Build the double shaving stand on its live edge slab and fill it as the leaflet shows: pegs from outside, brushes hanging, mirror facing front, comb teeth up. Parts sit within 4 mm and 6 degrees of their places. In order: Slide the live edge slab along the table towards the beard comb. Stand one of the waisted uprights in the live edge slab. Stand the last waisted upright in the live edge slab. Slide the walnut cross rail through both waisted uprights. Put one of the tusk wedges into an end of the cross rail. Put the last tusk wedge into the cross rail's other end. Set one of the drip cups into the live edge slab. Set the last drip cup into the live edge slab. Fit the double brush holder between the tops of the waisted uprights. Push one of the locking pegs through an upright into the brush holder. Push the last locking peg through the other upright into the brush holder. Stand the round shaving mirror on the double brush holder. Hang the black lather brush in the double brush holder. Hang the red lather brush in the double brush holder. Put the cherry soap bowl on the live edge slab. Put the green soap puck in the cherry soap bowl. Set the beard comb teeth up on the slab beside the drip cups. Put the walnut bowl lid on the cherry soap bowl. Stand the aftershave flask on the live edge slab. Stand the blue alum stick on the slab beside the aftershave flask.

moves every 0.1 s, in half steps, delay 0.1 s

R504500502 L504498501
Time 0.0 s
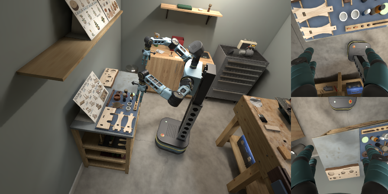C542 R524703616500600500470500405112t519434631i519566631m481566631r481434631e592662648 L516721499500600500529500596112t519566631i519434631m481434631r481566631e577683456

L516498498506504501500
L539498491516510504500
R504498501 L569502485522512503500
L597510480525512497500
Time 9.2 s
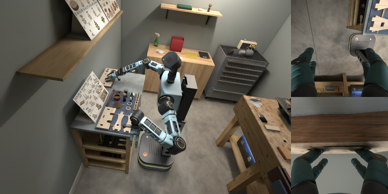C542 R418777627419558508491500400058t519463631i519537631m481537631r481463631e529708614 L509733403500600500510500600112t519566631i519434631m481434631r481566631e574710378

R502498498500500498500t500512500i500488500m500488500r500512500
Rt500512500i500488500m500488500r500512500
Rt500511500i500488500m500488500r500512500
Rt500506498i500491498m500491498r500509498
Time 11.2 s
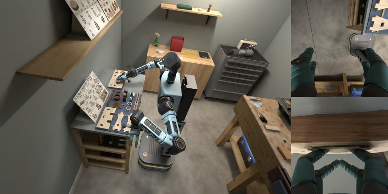C542 R452777622420559509489500401038t519473631i519527631m481505625r481494625e563710629 L509733403501600500510500600112t519566631i519434631m481434631r481566631e573711378

R553498493500502500500e544492506
R547498492t500526491i500463484m500488494r500512494e542500503
R541498493e540508501
R539498495t500525491i500464484m500489494r500511494e538512499
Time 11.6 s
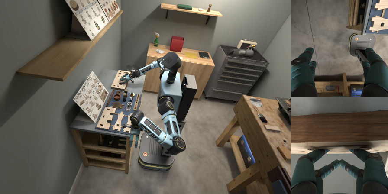C542 R460777621420559509489500401038t519473631i519527631m481505625r481494625e571710630 L509733403501600500510500600112t519566631i519434631m481434631r481566631e573711378

R537498497r500511494e539514497
R543498497t500524492i500465485m500490495r500510495e545514496
R555498495e562524490
R567498495e581534482
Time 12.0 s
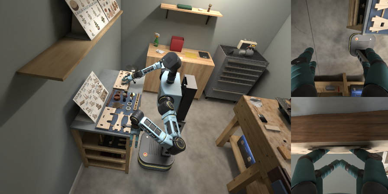C542 R467777620420559509489500401038t519473631i519527631m481505625r481494625e579712629 L509733403501600500510500600112t519566631i519434631m481434631r481566631e573711378

R577498496500504500500e594544472
R581498496e600548460
R581498494t500523492i500466486m500491495r500509495e599544452
R580496492502502500500e593536447
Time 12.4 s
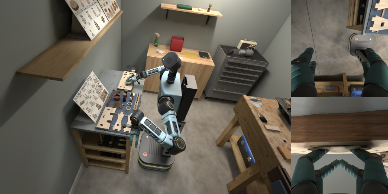C542 R479777618420559509488500401038t519473631i519527631m481505625r481494625e592718625 L509733403501600500510500600112t519566631i519434631m481434631r481566631e573711378

R578496492e590530443
R576498492e584522440
R570498491500502500500e576516441
R560496492t500516496i500477493m500494497r500506497e559506451
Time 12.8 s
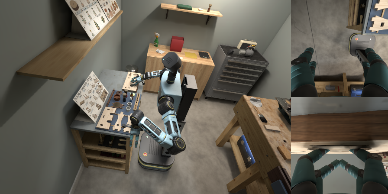C542 R494777617420559510488500401038t519473631i519527631m481505625r481494625e611723612 L509733403501600500510500600112t519566631i519434631m481434631r481566631e573710378

R537496495t500504499i500494499m500499499r500501499e536502468
Rt500498500i500501500m500502500r500498500e516500486
R504498501t500497500i500503500m500503501r500497501
R502500500500502500500t500494500i500506500m500509502r500491502
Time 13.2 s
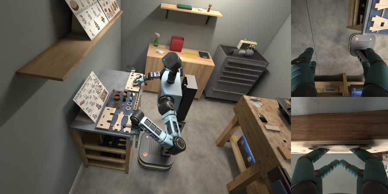C542 R498777616420559510487500401042t519471631i519530632m481507625r481492625e616724609 L509733403500600500510500600112t519566631i519434631m481434631r481566631e573710378

Rt500487500i500512499m500524504r500477504
Rt500491500i500509499m500525504r500476504
Rt500498500i500503500m500520503r500481503
Ri500499500m500511502r500489502
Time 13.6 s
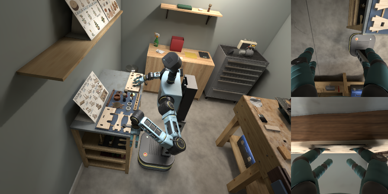C542 R498777616420559511486500401062t519461631i519539631m481531630r481470630e616724608 L509733403500600500510500600112t519566631i519434631m481434631r481566631e573710378

Rm500506501r500494501
R500492500
R500472500m500502500r500498500
R500452500e508492497
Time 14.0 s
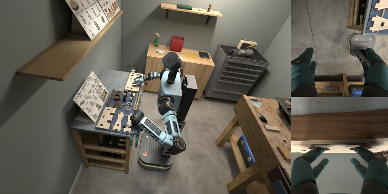C542 R498775616420559511486500401059t519463631i519538631m481536631r481464631e616724608 L509733403500600500510500600112t519566631i519434631m481434631r481566631e573710378

R500442500e511498491
R502446500r500499500e512504487
R500466500e507506491
R500484500
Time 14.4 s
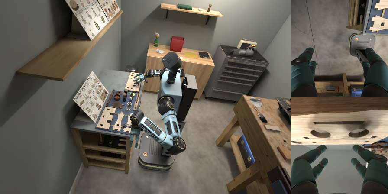C542 R498766616420559511486500401059t519463631i519538631m481537631r481463631e618723607 L509733403500600500510500600112t519566631i519434631m481434631r481566631e573710378

R500496500
hold
hold
hold
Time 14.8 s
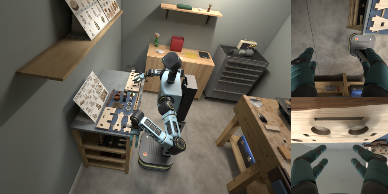C542 R498765616420559511486500401059t519463631i519538631m481537631r481463631e618724606 L509733403500600500510500600112t519566631i519434631m481434631r481566631e573710378

hold
R500500502
hold
R500500502
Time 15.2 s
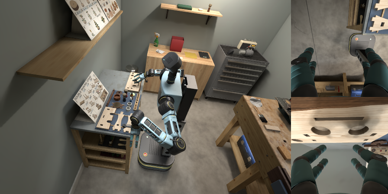C542 R498766616420559511486500401059t519463631i519538631m481537631r481463631e618724606 L509733403500600500510500600112t519566631i519434631m481434631r481566631e573710378

hold
hold
R483484488t500501500i500499500m500499500r500501500e486526496
R463466473t500507499i500489499m500489499r500511499e469556494
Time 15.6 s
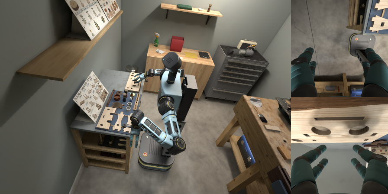C542 R498765616420559511486500401059t519463631i519538631m481537631r481463631e618724607 L509733403500600500510500600112t519566631i519434631m481434631r481566631e573710378

R440448448t500504500i500495500m500496500r500504500e439572504
R426436430500498500500t500508499i500488498m500488498r500512498e414560527
R423434409500496498500t500500501i500501500m500502500r500499500e390532552
R427438396502490496500e374502569
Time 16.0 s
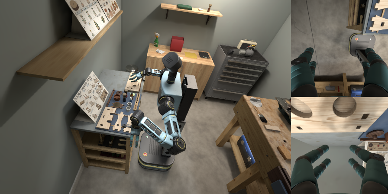C542 R485755604420559510487500401042t519470631i519528630m481528630r481472630e603735610 L509733403500600500510500600112t519566631i519434631m481434631r481566631e573710378

R436448383507482491500m500505501r500495501e361470577
R445458376512472487500t500499500e349442575
R459470380514468482500e351426562
R470480391515466480500e364462525
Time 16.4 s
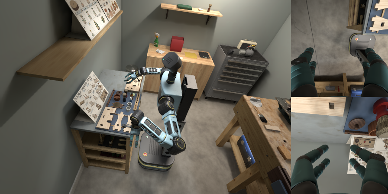C542 R474747582424564504501507400048t519468631i519532631m481532631r481468631e577728624 L509733403500600500510500600112t519566631i519434631m481434631r481566631e573710378

R476486390515462478500
R480490374515456476500
R484494359517452474500
R489498351519450474500
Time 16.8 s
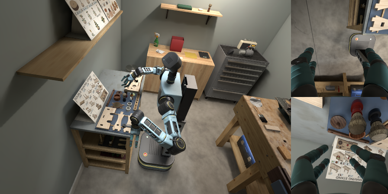C542 R470746565433574496522514403049t519468631i519532631m481533631r481468631e559731621 L509733403500600500510500600112t519566631i519434631m481434631r481566631e573710378

R495504352519452476500
R503508353519452476500
R510512356519452476500e393484410
R516518359519454474500e400466415
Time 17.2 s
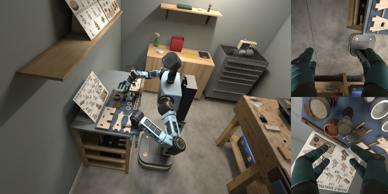C542 R469747535450586488555520419049t519468631i519532631m481533631r481468631e530736600 L509733403500600500510500600112t519566631i519434631m481434631r481566631e573710378

R522522362517454474500e410454416
R529528365517454474500e423458407
R535532367517454474500
R543536368517454474500
